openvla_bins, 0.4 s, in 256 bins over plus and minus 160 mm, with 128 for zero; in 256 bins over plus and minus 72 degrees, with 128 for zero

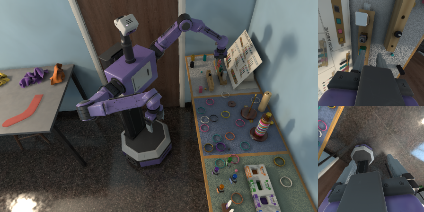R -16 95 1162, 9 64 77, -59 65 -48, 94. L 482 -342 1709, 9 64 77, -100 4 9, 36. Base. Camera 1263, -9 -64 -77

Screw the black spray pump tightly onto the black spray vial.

128 128 128 128 128 128 255 87 166 116 120 74 63 97 128 128 128
